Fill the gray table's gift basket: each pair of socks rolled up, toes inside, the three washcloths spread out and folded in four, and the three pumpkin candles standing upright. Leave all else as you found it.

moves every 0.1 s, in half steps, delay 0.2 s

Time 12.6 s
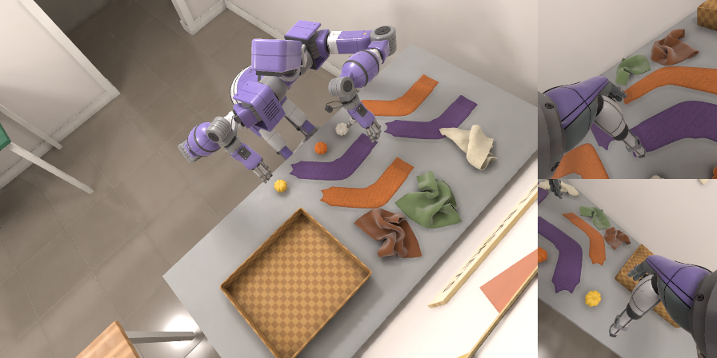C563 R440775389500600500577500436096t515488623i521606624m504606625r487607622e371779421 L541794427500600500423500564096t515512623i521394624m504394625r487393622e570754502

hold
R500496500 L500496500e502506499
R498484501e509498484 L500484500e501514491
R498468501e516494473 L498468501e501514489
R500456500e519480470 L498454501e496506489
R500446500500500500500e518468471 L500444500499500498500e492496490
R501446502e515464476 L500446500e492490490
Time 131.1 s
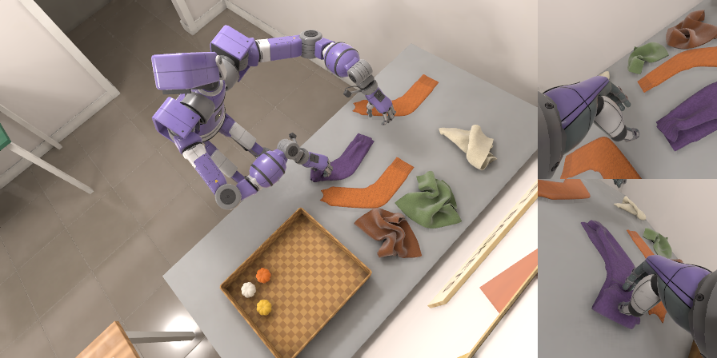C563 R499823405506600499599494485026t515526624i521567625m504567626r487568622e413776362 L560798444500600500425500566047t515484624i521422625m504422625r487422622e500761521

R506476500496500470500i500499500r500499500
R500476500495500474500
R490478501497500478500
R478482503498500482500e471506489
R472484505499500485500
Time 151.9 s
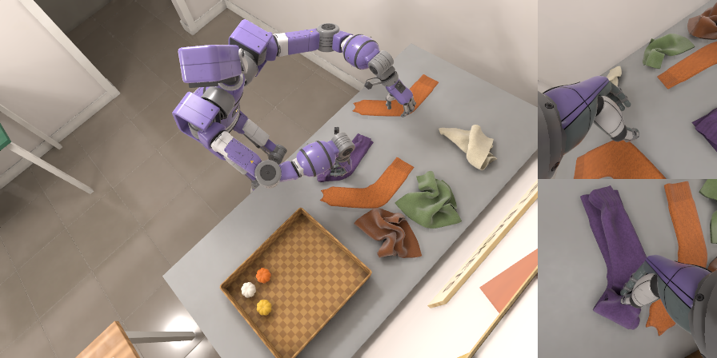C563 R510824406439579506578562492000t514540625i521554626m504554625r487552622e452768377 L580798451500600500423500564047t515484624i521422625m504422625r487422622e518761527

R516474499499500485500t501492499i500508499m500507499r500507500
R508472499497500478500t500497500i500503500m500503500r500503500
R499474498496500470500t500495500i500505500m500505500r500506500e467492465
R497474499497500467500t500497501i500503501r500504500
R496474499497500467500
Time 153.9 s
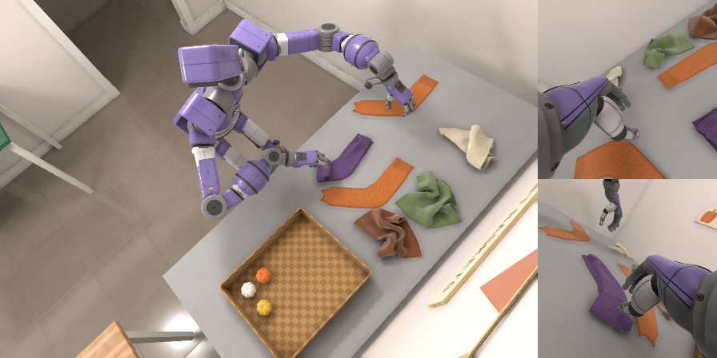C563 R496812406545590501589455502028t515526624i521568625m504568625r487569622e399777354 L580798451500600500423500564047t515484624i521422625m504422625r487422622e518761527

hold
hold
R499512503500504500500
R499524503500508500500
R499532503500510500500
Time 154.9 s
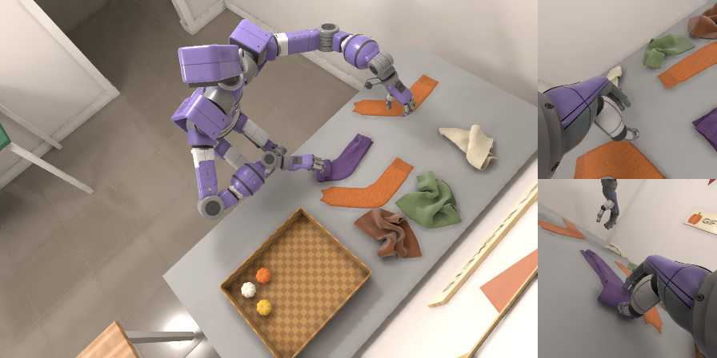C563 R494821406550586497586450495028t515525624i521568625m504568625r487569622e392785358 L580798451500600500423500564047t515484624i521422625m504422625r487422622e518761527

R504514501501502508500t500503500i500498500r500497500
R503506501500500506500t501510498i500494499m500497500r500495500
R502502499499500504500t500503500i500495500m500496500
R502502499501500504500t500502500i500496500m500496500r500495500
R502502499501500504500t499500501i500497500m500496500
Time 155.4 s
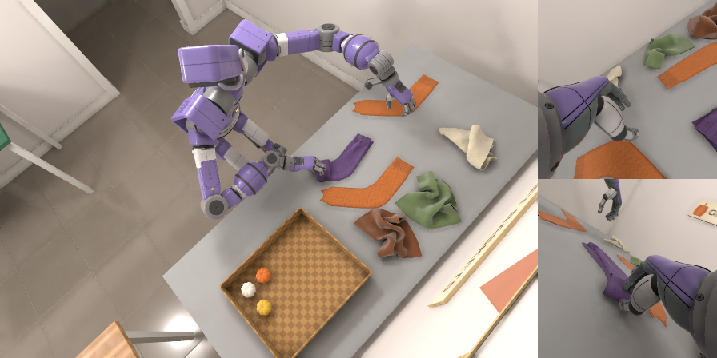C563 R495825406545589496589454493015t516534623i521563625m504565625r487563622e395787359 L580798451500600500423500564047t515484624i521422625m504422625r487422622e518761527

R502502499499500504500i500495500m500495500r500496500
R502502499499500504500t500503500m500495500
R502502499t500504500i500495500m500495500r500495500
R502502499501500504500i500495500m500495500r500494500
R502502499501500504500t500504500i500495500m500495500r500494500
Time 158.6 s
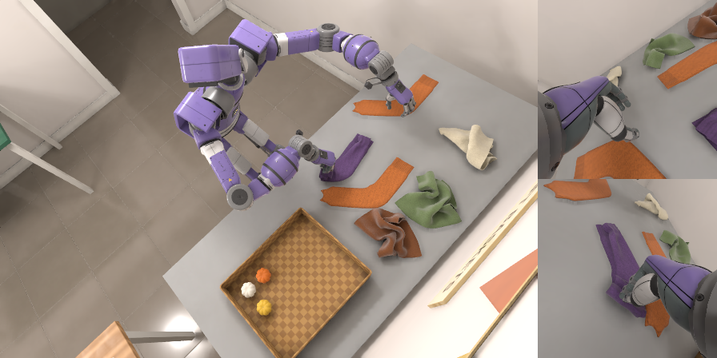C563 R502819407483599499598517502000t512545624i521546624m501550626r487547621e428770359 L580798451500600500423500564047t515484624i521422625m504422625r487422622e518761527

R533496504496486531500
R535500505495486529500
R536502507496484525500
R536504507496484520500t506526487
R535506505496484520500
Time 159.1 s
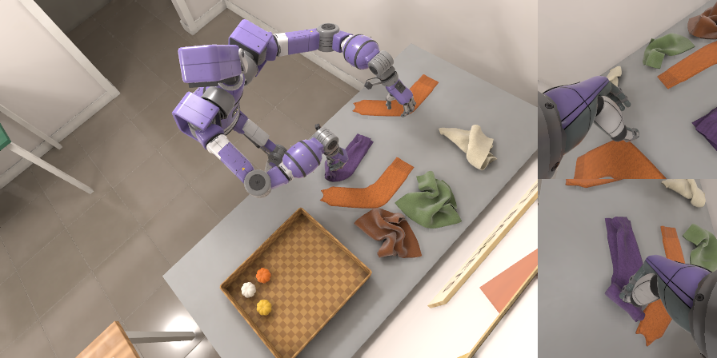C563 R510817408456589493588545513000t512545624i521546624m501550626r487547621e445765369 L580798451500600500423500564047t515484624i521422625m504422625r487422622e518761527

R534510506495484516500
R532516506496486512500
R529520505496490508500
R527522504497492505500
R522524503
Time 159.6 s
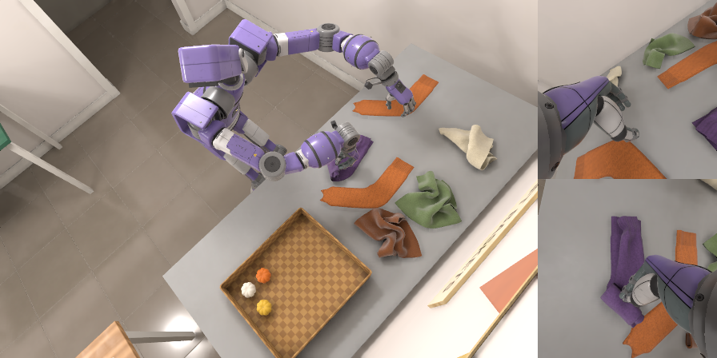C563 R518819409443580483577560524000t512545624i521546624m502550626r487547621e458763383 L580798451500600500423500564047t515484624i521422625m504422625r487422622e518761527

R518526502498498501500
R511518501
hold
hold
hold
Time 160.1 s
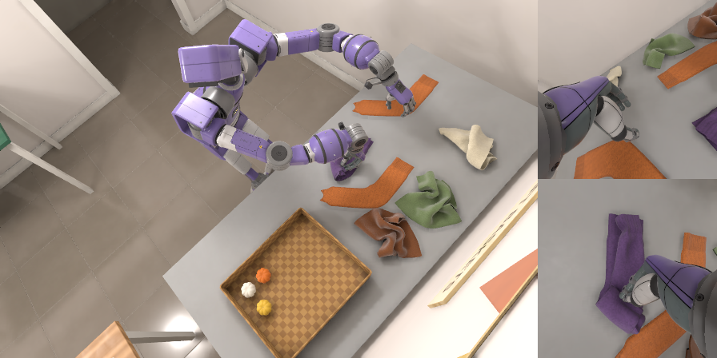C563 R523824410441578480574562525000t512545624i521546624m502550626r487547621e463763393 L580798451500600500423500564047t515484624i521422625m504422625r487422622e518761527

R509492503501500497500t506523489i498487494m503491496r500501501
R522484508503500495500t504513494i499494497m503495497r500502501
R524476509505500490500t503497500i500509502m502504499r500508500
R519472506506500485500t502497501i500505501m501502499r500504500
R511468502507500477500t503492501i500510501m501507499r500508500
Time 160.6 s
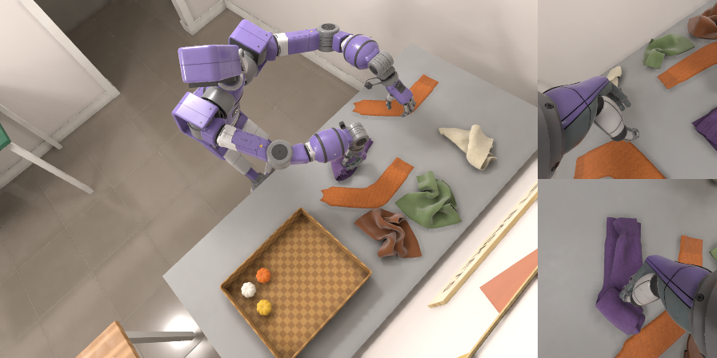C563 R525823410443580480575561526000t513545624i521546624m503550626r487548622e464763394 L580798451500600500423500564047t515484624i521422625m504422625r487422622e518761527

R504466501509500472500t504497501i500509502m500502500r500502500e466496436
R500468500513500468500t503494500i500509500m500506500r500506500e457500430
R497472499513500468500t501498500i500503500m500501501r500502500
R487480494511502469500t500495500i500505499m500505500r500506500
R478484491511502469500t500498500i500502500m500502500r500502500
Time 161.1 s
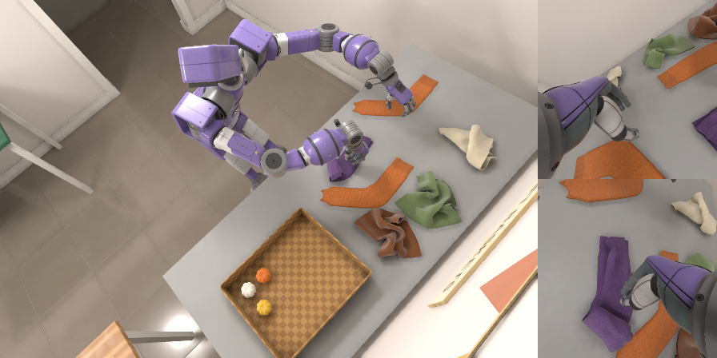C563 R529815411461591486586541530004t515538625i521556626m504556625r487556622e458761382 L580798451500600500423500564047t515484624i521422625m504422625r487422622e518761527

R473488490513502468500t500496500i500504500m500504500r500504500
R473490490513502468500t500498500i500502500m500502500r500502500
R475490489511502469500t500497500i500503500m500502500r500502500
R475492489511502469500m500502500r500502500
R475492489513502468500t500498500
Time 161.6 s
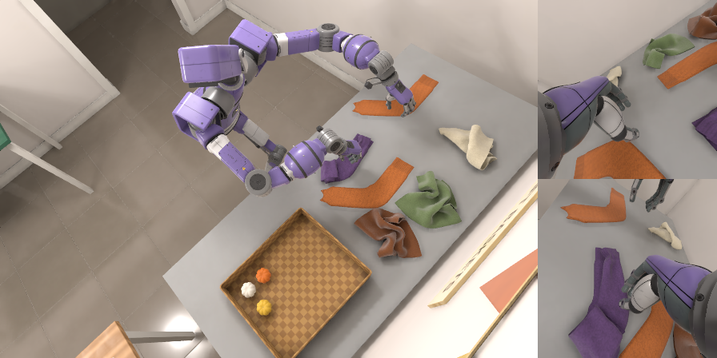C563 R525811410489599496594512531014t515532624i521561626m504562625r487562622e443766367 L580798451500600500423500564047t515484624i521422625m504422625r487422622e518761527

R473494488513502468500t500498500i500502500m500502500r500502500
R471496489509502472500t500498500m500502500r500502500
R468502487509502472500t500498500i500502500m500502500
R466506488509504472500t500497500i500503500m500503500r500503500
R464510487507504472500i500502500m500502500
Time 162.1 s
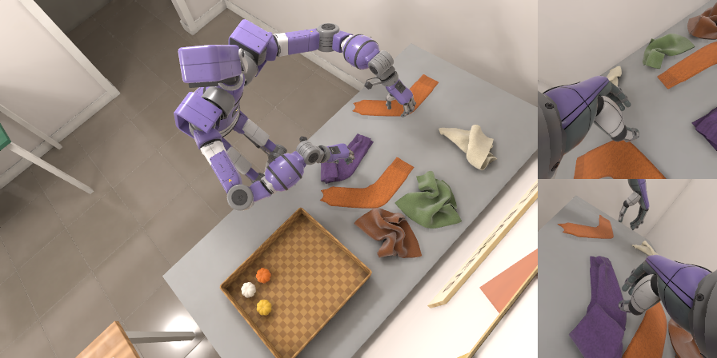C563 R519809407517598505594482529020t515529624i521564626m504564625r487565622e425773358 L580798451500600500423500564047t515484624i521422625m504422625r487422622e518761527

R465510489507504472500t500497500i500503500m500503500r500503500
R465508489508502474500
R477506493
R492502496503500495500
hold
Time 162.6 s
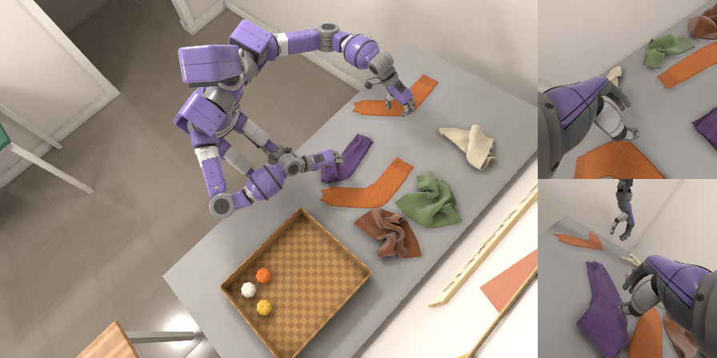C563 R511810404541590511587457524028t515526624i521568626m504568625r487569622e405780356 L580798451500600500423500564047t515484624i521422625m504422625r487422622e518761527

hold
R490508501500512500500t500499500i500501500m500501500r500501500
R480516503499522498500t500498500i500502500m500502500r501502500e479536518
R474518505499528498500
R476516504499528496500t500498500i500502500r500502500
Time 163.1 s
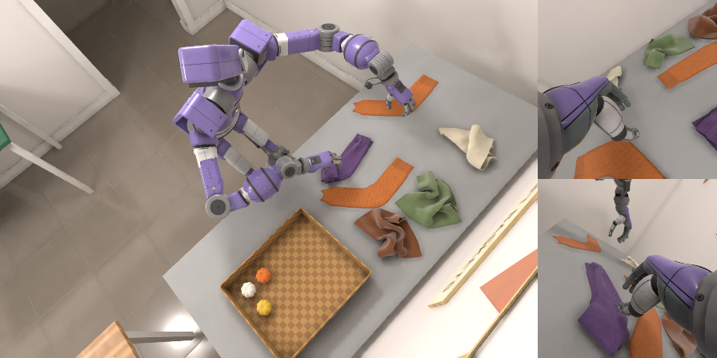C563 R509811404544589511587455521029t515525624i521569626m504569625r487569622e402782356 L580798451500600500423500564047t515484624i521422625m504422625r487422622e518761527

R476518504499528496500m500501500
R475518502499526498500
R480520503500522500500
R488524502499518504500
R494528500500510506500
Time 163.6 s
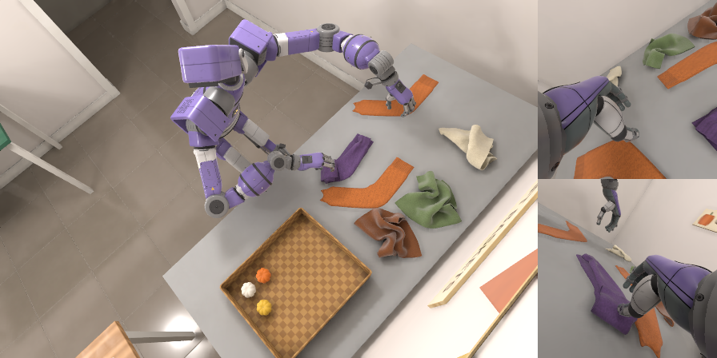C563 R503816404547588500588453500034t514523624i521571626m504571625r487572622e395794364 L580798451500600500423500564047t515484624i521422625m504422625r487422622e518762527

R498528501501506508500
R500526500501504515500
R502524499501502521500t501501500i500499500r500498500
R504518501502502525500i500498500m500498500
R506516500503502528500
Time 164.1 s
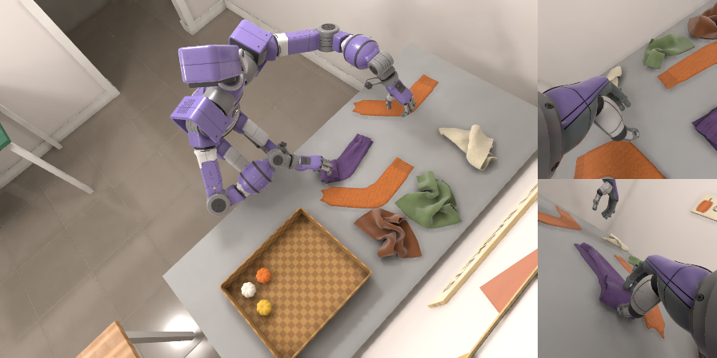C563 R501823404541591496591459491034t514523624i521572626m504571625r487572622e396798367 L580798451500600500423500564047t515484624i521422625m504422625r487422622e518762527

R504508501503500520500m500499500e533486491
hold
hold
hold
hold
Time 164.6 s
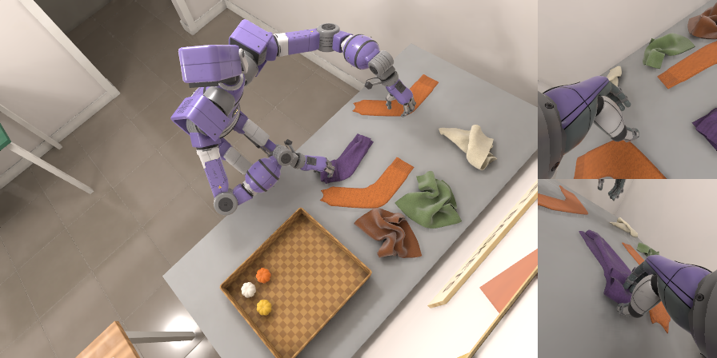C563 R501826404524597497596475490031t515524624i521570626m504570625r487570622e403796366 L580798451500600500423500564047t515484624i521422625m504422625r487422622e518761527

Rt500505500i500494500m500495500r500495500
hold
Rt500505500i500494500m500495500r500494500
Rt500505500i500494500m500495500r500494500
Ri500494500m500495500r500494500
Rt500504500i500493500m500495500r500494500
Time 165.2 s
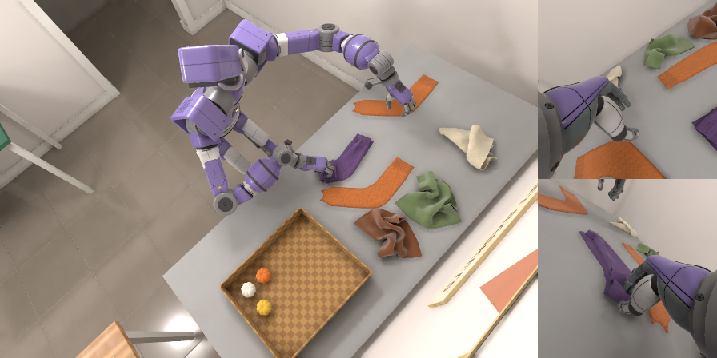C563 R501826404525597497596475490022t515528624i521564626m504566625r487565622e403796366 L580798451500600500423500564047t515484624i521422625m504422625r487422622e518762527

Rt500505500i500493500m500495500r500494500
Rt500505500i500492499m500495500r500494500
Rt500505500i500492499m500494500r500494500
Rt500506500i500492499m500494500r500494499
Rt500507499i500493498m500494499r500494499
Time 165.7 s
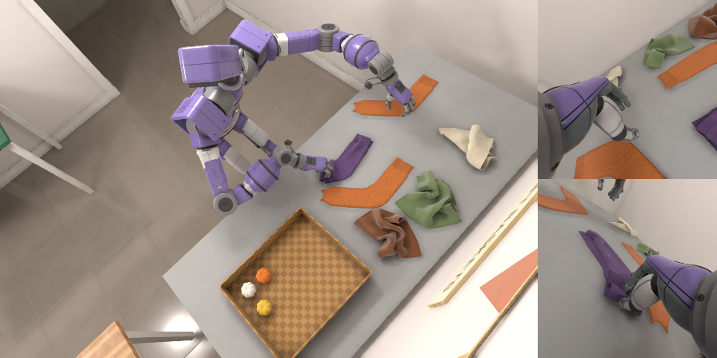C563 R501826404525597497596475490008t515534625i521555626m504558626r487555622e403796366 L580798451500600500423500564047t515484624i521422625m504422625r487422622e518762527

Rt500508499m500494499r500495500
Rt500504498i499498499m500494499
Rt500504499m500494500
Rt500510497i499494498m501498499
Rt501515496i499492497m501499498
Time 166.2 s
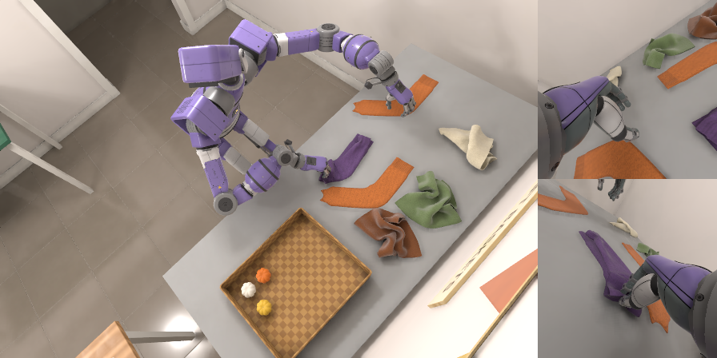C563 R501826404525597497596475490001t515535626i522552626m503551626r487547622e403796366 L580798451500600500423500564047t515484624i521422625m504422625r487422622e518762527

Rt501518494i499490496m501498497
hold
hold
Rt501516495
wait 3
R506492500501496515500
R513482500501492529500
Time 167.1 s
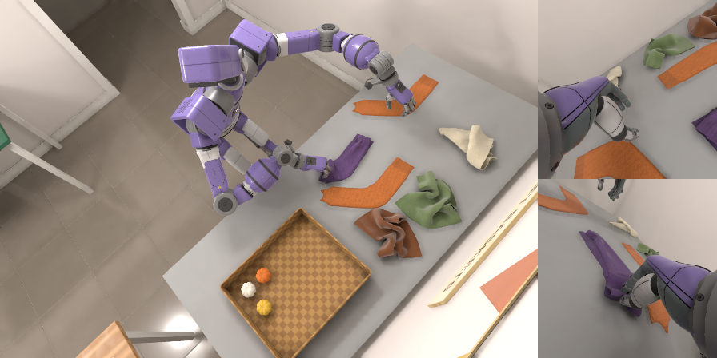C563 R501826404525597497596475490000t515537625i522553626m504552625r487547622e403796366 L580798451500600500423500564047t515484624i521422625m504422625r487422622e518762527

R518476502501490535500
R516476503501488535500
R518476504501486534500
R521476506500482532500
R523478507499480530500
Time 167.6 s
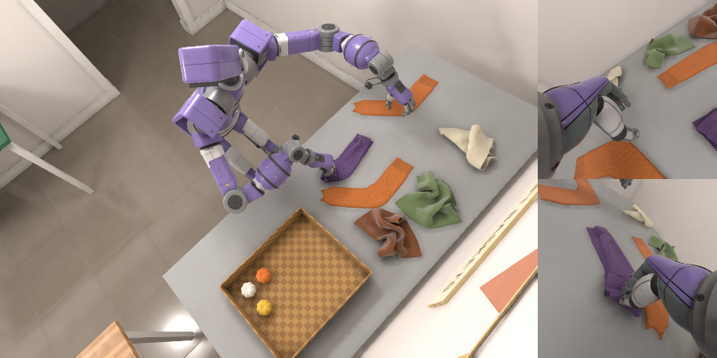C563 R503821405499600499600501497000t515538625i522553626m504552625r487547622e416790365 L580798451500600500423500564047t515484624i521422625m504422625r487422622e518762527

R526480508499480528500
R528484509496476527500
R529488511494474525500
R529492511493472523500
R529494511495472523500
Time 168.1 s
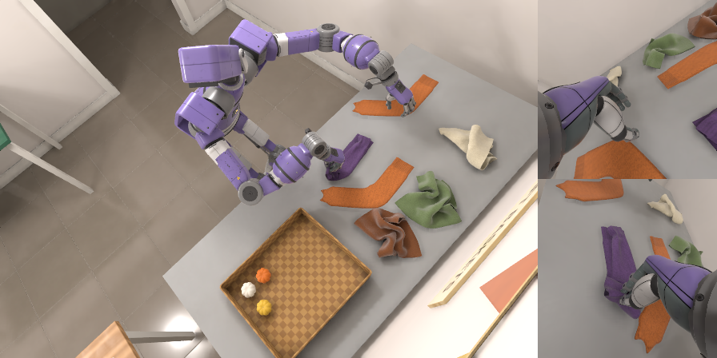C563 R509816407474596495595526516000t516538625i522553626m504552625r487547622e434782368 L580798451500600500423500564047t515484624i521422625m504422625r487422622e518761527

R529496511494472521500
R530496513494472519500
R532500513491470518500
R532504513492468515500
R530508513491470511500
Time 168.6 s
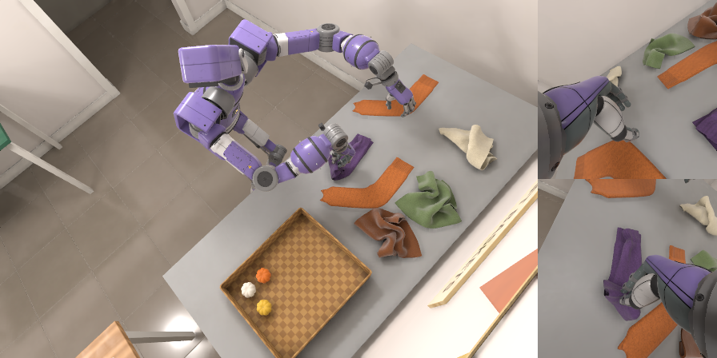C563 R516815409459589481581546537000t516538625i522553626m504551625r487547622e449774377 L580798451500600500423500564047t515484624i521422625m504422625r487422622e518761527

R528510514493472511500
R527514512494474508500
R527518512496478506500
R524522509495484504500e523480537
R520524508496490501500e517480526
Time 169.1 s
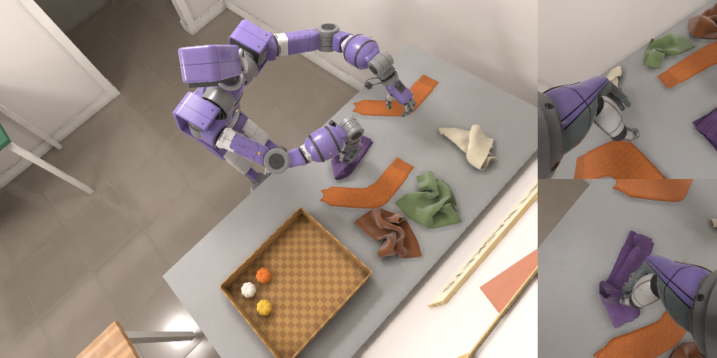C563 R523817412456583465564556553000t516538625i522553626m504551625r487547622e461768390 L580798451500600500423500564047t515484624i521422625m504422625r487422622e518761527

R516528505e511486520
R512528504e508494516
R507518502e506496511
hold
hold
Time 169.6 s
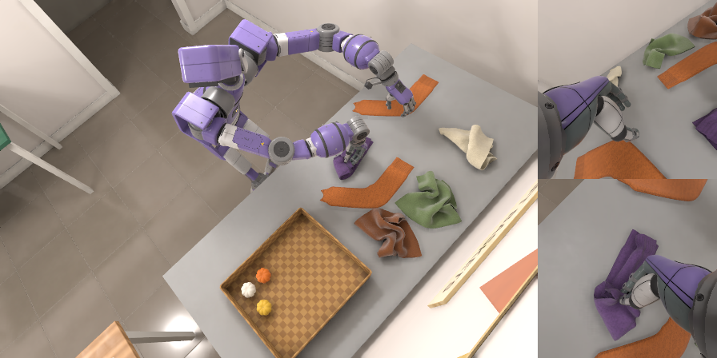C563 R528824414458581460560558555000t516538625i522553626m504551625r487547622e465764398 L580798451500600500423500564047t515484624i521422625m504422625r487422622e518761527

hold
R507502508505496496500
R513502513508492491500i498490497
R510500511511494488500t500511496i499493498m500499499r500503500e492496477
R504498505513496487500t500505498i499498499m500501500r500506500e485498463
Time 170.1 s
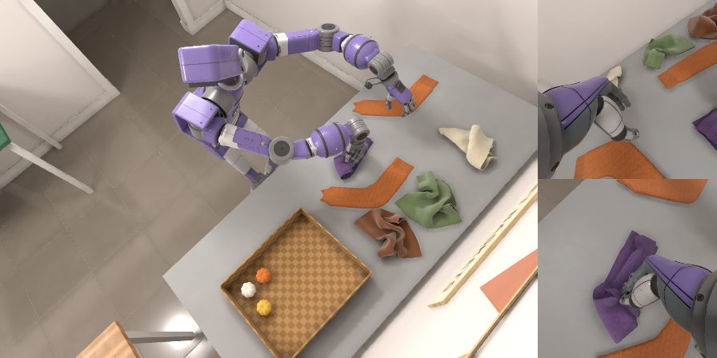C563 R529824415460583461560556558000t516538625i522553626m504551625r487547622e465764398 L580798451500600500423500564047t515484624i521422625m504422625r487422622e518761527

R500496500514500487500t500496499i500507499m500508500r500512500
R503494501513500489500t500502499i500503499m500503500r500505500
R506486506t500497499i500510499m500506500r500507500
R511476513t500498500i500504499m500502500r500503500
R510468511503500497500t500493500i500506500m500506500r500507500
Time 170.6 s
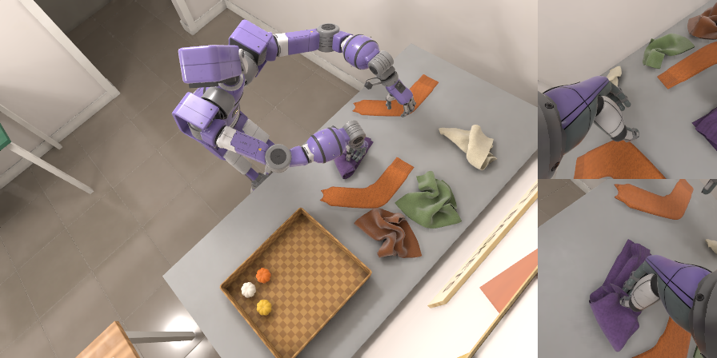C563 R531823416470590470564543564004t515537624i521556625m504556625r487556622e462765391 L580798451500600500423500564047t515484624i521422625m504422625r487422622e518762527

R506466506509500490500t500497500i500501500m500503500r500503500
R502466499516500484500t500496500i500503500m500504500r500504500
R499466496521500480500m500503500r500503500
R494470494522502478500t500497500i500502500
R488478489524504477500i500502500m500502500r500502500
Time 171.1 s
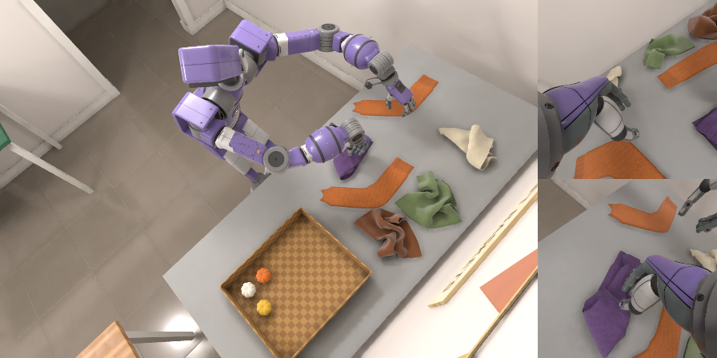C563 R533815418478595477566532567016t515531624i521563625m504563625r487563622e461764388 L580798451500600500423500564047t515484624i521422625m504422625r487422622e518762527

R482484483524506477500t500498500
R477490480524506477500t500498500i500502500m500502500r500502500e438526443
R477494480522506478500
R476494479521506476500t500498500m500502500
R477494480523506475500i500501500m500501500
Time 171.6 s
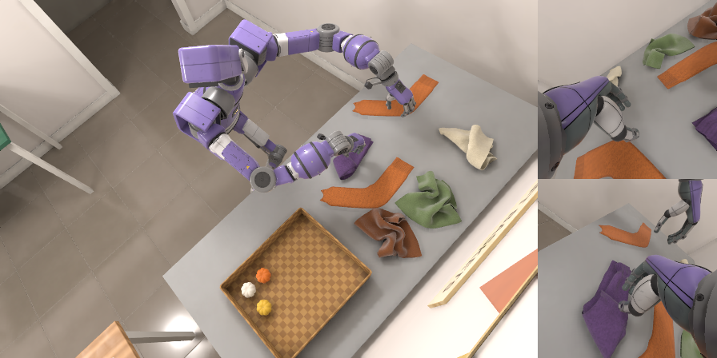C563 R529810415498600498573503568023t515528624i521566625m504566625r487566622e448769373 L580798451500600500423500564047t515484624i521422625m504422625r487422622e518762527

R478494480522506478500
R487496487514504487500
hold
R500502500
R500502500
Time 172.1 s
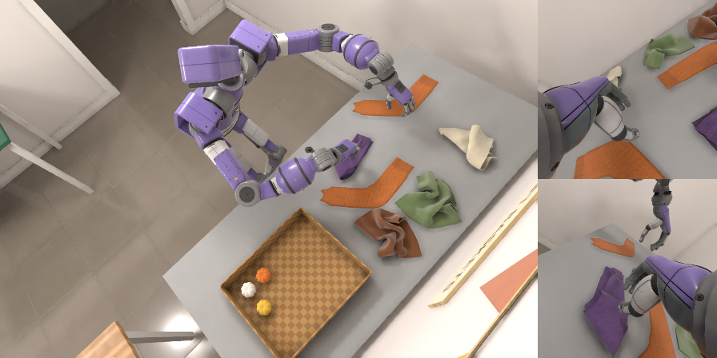C563 R525809412515598513575480563025t515527624i521567625m504567625r487567622e433777364 L580798451500600500423500564047t515484624i521422625m504422625r487422622e518762527

hold
hold
hold
R497500497 B501502500
R492500494 B501504500
R489502491 B502506500
